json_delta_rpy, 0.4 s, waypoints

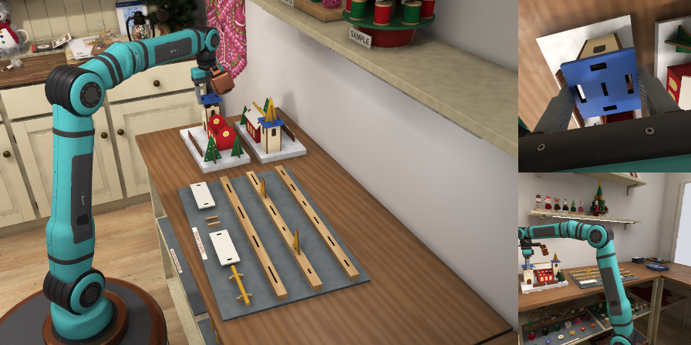R 736 234 153, 0 0 -100, 96 -27 0, 69. Base. Camera -140 -1181 893, 51 66 -54, 78 -62 -2

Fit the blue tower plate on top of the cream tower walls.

{"arm": {"position": {"x": 0.3, "y": -0.4, "z": -10.2}, "rotation": {"roll": 0.4, "pitch": -0.2, "yaw": -0.5}, "grip": 0.54}, "base": {"forward": -0.2, "left": -0.2, "turn_left": 0.0}}
